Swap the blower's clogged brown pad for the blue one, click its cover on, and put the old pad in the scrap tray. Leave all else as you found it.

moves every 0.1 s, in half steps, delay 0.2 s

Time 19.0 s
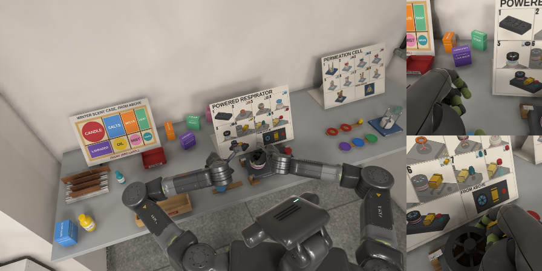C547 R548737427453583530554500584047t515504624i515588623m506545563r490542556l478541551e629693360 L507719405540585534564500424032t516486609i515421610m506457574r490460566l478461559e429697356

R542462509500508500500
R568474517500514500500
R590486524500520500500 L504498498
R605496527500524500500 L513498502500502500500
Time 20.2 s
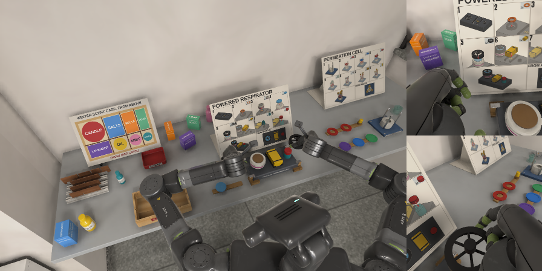C547 R600731443468583546582500557047t515504624i515588623m506545563r490543555l478542551e648690348 L529723417546585526551499414033t516486609i515421610m506457574r490460566l478461559e445701367

R561558517500510500500 L561524531502514497500
R545574511 L538530518501508498500
R532574507t502523499i501478498 L517534507
R521560504 L504528501
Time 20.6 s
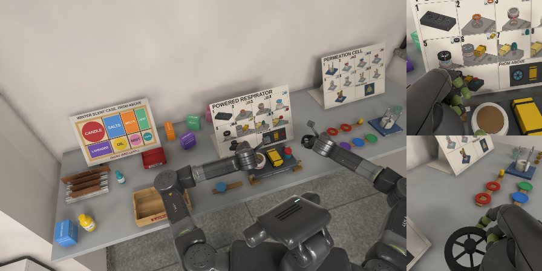C547 R614742447472583548587500550047t515504624i515588623m506545563r490543555l478542551e650695346 L543729424549584522543498410033t516486609i515421610m506457574r490460566l478461559e454704371

R512540503 L501518498
R504518501 L498508499
R501506498 L497502498500502500500
hold
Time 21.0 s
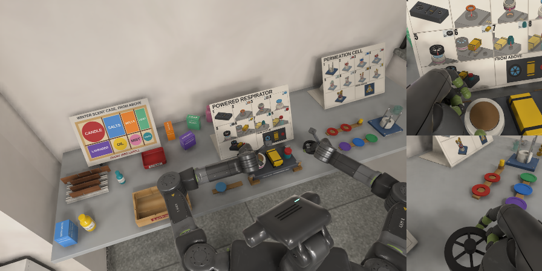C547 R618752449472583548587500550048t515504624i515588623m506545563r490543555l478542551e650699345 L544734424550584522543499410033t516486609i515421610m506457574r490460566l478461559e455706371

hold
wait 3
R497496498
hold
hold
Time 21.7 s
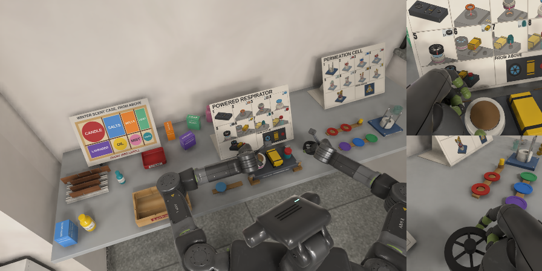C547 R618752449472583548587500550048t515504624i515588623m506545563r490543555l478542551e649700345 L543734424550584522542499409033t516486609i515421610m506457574r490460566l478461559e454706371

hold
R498506499 L502502501
R498514499 L507508507
R499524497 L514516512
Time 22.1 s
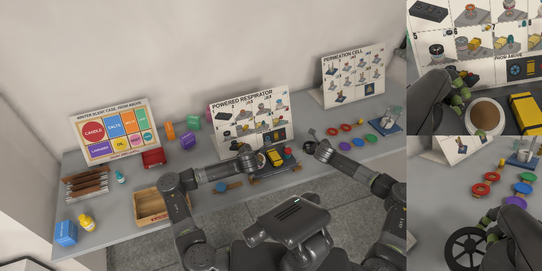C547 R618753449472583549587500550048t515504624i515588623m506545563r490543555l478542551e649700346 L544734424550584522542499409033t516486609i515421610m506457574r490460566l478461559e455706371

R501526498 L516520516
R499524497 L514522512
R498518499 L510522507
R497512498 L505520503
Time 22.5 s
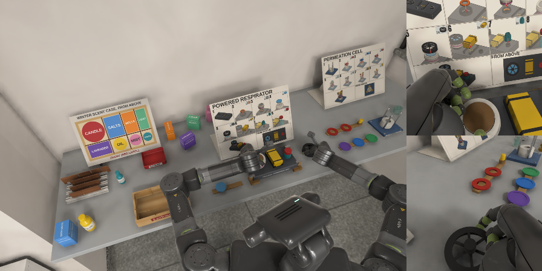C547 R618758449472583548587500550048t515504624i515588623m506545563r490543555l478542551e648702346 L547738427550584522542498409033t516486609i515421610m506457574r490460566l478461559e458709371

R497506498 L502516501e503504499
R498502499 L498510499
L498506499
R499498497
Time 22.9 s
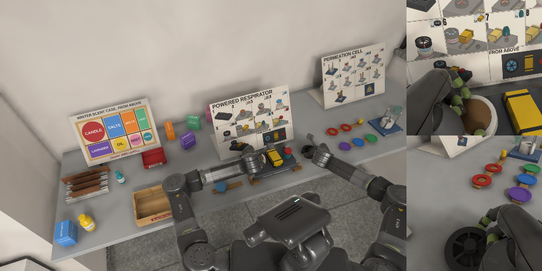C547 R618761449472583549587500550048t515504624i515588623m506545563r490543555l478542551e648703346 L548742428550584522542499409033t516486609i515421609m506457574r490460566l478461559e459710371

hold
Li500499501
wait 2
R498498499t500512500i501489500 Lt500495498i500505499
R498500499t499500500i500499500 L499502497500500500500t501490498i501509499
R498498499t500499500i500501502 Lt500498500i500502500m500500499r500500499
